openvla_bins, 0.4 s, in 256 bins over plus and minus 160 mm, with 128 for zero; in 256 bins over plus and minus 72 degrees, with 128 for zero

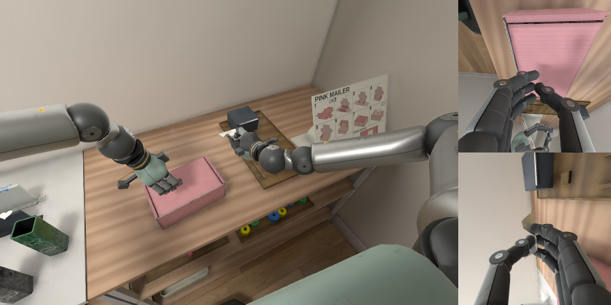R 31 -53 763, -38 -31 87, 20 90 40, 0, tips 0 -7 144, 23 2 145, 0 6 147, -23 -1 145. L -179 96 649, 31 51 80, -44 -67 60, 0, tips 0 8 145, 23 -2 146, 0 -6 147, -23 -2 146. Base. Head -20 48. Camera 1571, 0 -66 -75

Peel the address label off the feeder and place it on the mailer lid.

72 171 92 126 126 123 0 128 128 128 128 128 128 128 128 128 128 128 128 128 128 127 128 128 128 0 128 128 128 128 128 128 128 128 128 128 128 128 128 128 128 128 128
